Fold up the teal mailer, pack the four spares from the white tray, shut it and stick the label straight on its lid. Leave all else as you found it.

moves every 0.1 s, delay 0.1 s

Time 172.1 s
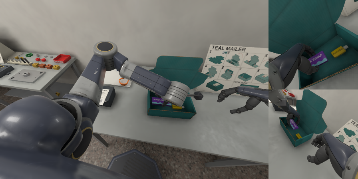C549 R606593306473596497458491590046t515516624i521577625m504577625r488577622l472580609e617595228 L543618327500600500490500401040t515482625i524428626m507427626r490457556l478458551e474553338 E527549

L498516499
L499508500
L499505500
L499503499
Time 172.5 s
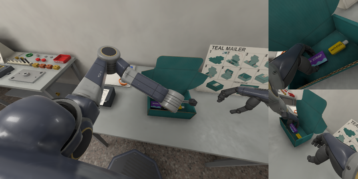C549 R606593306473596497458491590046t515516624i521577625m504577625r488577622l472580609e617595228 L543625327500600500490500401040t515482625i524428626m507427626r490457556l478458551e474556338 E527549

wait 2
Lt500494499i500503499m500503499
Lt500501500i500501500m500501500
Lt500501500i500499500m500499500
Lt500502500i500497500m500497500
Lt500503500i500496500m500496500
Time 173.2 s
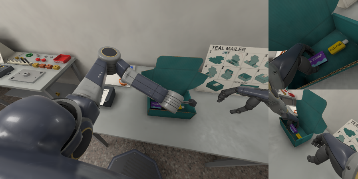C549 R606593306473596497458491590046t515516624i521577625m504577625r488577622l472580609e617595228 L543625327500600500490500401043t515484625i524426626m507426626r490457556l478458551e474556338 E527549

Lt500507500i500491500m500492500r500501502l500501501
L499499500t500513500i500485500m500486500r500503503l501503503
Lt500509500r500502506l501502505
Li499494499r500501504
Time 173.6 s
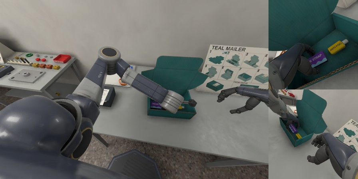C549 R606593306473596497458491590046t515516624i521577625m504577625r488577622l472580609e617595229 L543625327500600500490500401069t514495625i524411626m507412626r490460560l478461554e474556338 E527549

Lr500500503
Lr500500502l500500502
Lr500500502
L499495500r500500502l500500502
L499488500r500500502l501500502
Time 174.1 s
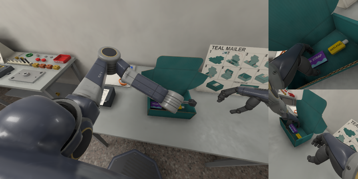C549 R606593306473596497458491590046t515516624i521577625m504577625r488577622l472580609e617595229 L543625327500600500490500401071t514496625i523410625m507410626r490460564l478461557e474556338 E527549

L499476499r500500502
L499462499e495478499
L495454502l500500501e491474498
L488454506e481476499
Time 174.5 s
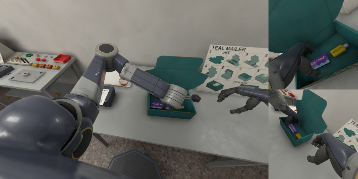C549 R606592306473596497458491590046t515516624i521577625m504577625r488577622l472580609e617595229 L542612327500600501490501401071t514496625i523410625m507410626r490460566l479461559e471547338 E527549

L475465506e470482500
L460480503e458489500
L452491500e452494498
L449497498
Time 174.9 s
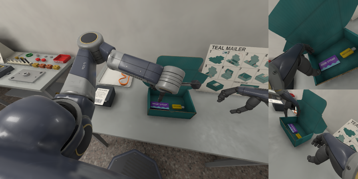C549 R606592306473596497458491590046t515516624i521577625m504577625r488577622l472580609e617595229 L529599329500600500490501401071t514496625i523410625m507410626r490460566l479461560e454541338 E527549

L449500498
L450501499e445511488
L454500508e445519483
L459501521500499501500e444520478
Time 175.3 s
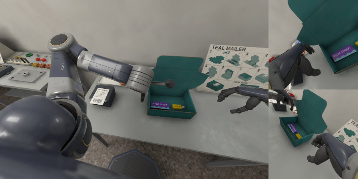C549 R606592306473596497458491590046t515516624i521577625m504577625r488577622l472580609e618595229 L510599329501600501490501401071t514496625i523410625m507410626r490460566l479461560e436543334 E527549

L468502534e453513475
L480501543
L488501547
L491502548
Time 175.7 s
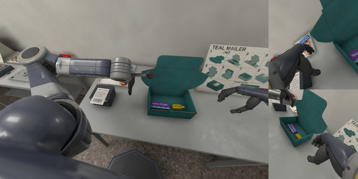C549 R606592306473596497458491590046t515516624i521577625m504577625r488577622l472580609e618595229 L496599346500600500491500400071t514496625i523410625m507410626r490460566l479461560e414551324 E527549

L491502549e494504496
L491501549e498503499
L491501548e502504502
L492502548e506505505
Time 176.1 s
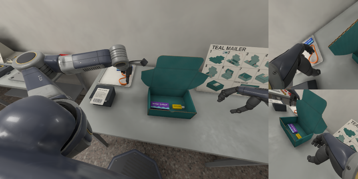C549 R606592306473596497458491590046t515516624i521577625m504577625r488577622l472580609e618595229 L492601367500600500491500400071t514496625i523410625m507410626r490460566l479461560e412553323 E527549

L492502548e508507507
L492501548e511507509
L492501548e515504511
L492502548e517502512
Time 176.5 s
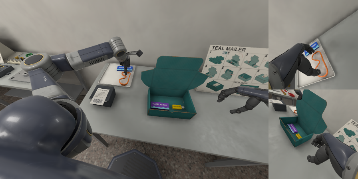C549 R606593306473596497458491590046t515516624i521577625m504577625r488577622l472580609e618596228 L488602389500600500491500400071t514496625i523410625m507410626r490460566l479461560e416556326 E527549

L493501548501499499500
L493501548
L494506545
L495513540
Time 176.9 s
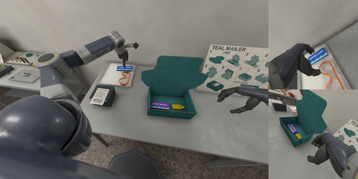C549 R606592306473596497458491590046t515516624i521577625m504577625r488577622l472580609e618595228 L484603411500600500492500400071t514496625i523410625m507410626r490460566l479461560e425558331 E527549

L497516528
L500514512
L502508501e505502503
L502503498
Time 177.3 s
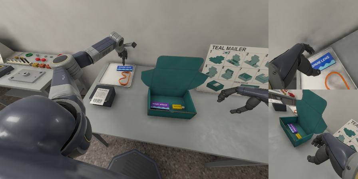C549 R606592306473596497458491590046t515516624i521577625m504577625r488577622l472580609e618595228 L482609421500600500492500400071t514496625i523410625m507410626r490460566l479461560e429562333 E527549

L501500499500500500500
hold
hold
L499521498500499500500
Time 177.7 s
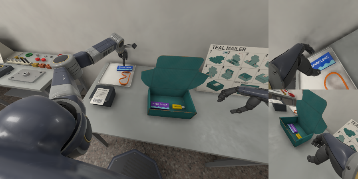C549 R606592306473596497458491590046t515516624i521577625m504577625r488577622l472580609e618595228 L483610421500600500492500400071t514496625i523410625m507410626r490460566l479461560e430561333 E527549

L499539497500498500500
L499534498500498500500
L499518499e502505500
L500508498e501500500
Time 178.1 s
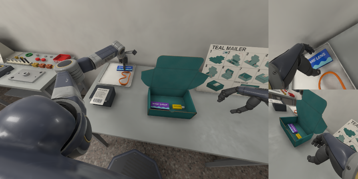C549 R606592306473596497458491590046t515516624i521577625m504577625r488577622l472580609e618595228 L482623420500600500494500400071t514496625i523410625m507410626r490460566l479461560e430567333 E527549

L500504498e502504500
L500502499e502504500
Le502500501
hold
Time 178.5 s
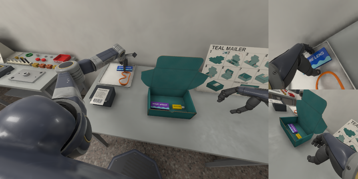C549 R606592306473596497458491590046t515516624i521577625m504577625r488577622l472580609e618595228 L482625420500600500494500400071t514496625i523410625m507410626r490460566l479461560e430568333 E527549

hold
hold
hold
Lt501493500i500510501m500508500
Lt501490500i500513501m500512500
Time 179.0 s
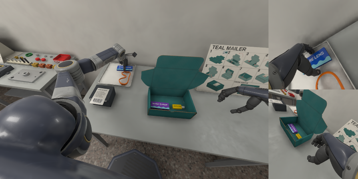C549 R606592306473596497458491590046t515516624i521577625m504577625r488577622l472580609e618595228 L482624420500600500494500400068t515495625i523413625m507412626r490460566l479461560e430568333 E527549

Lt500490500i500512500m500512500
Lt500490500m500511500
Lt500497499i500500499m499500499
Lt501492499i500501499m499501498r500500498l500499498
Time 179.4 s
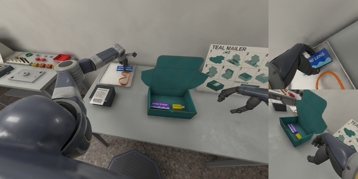C549 R606592306473596497458491590046t515516624i521577625m504577625r488577622l472580609e618595228 L482624420500600500494500400054t515490625i524421626m507421626r490460566l479461560e430568333 E527549

Lt501488499i500504499m499503498r500500497l501500497
Lt500490500r500500497l501499497
Lt500488499i500508499m500507499r500500497l501499497
Li499508500r500500497
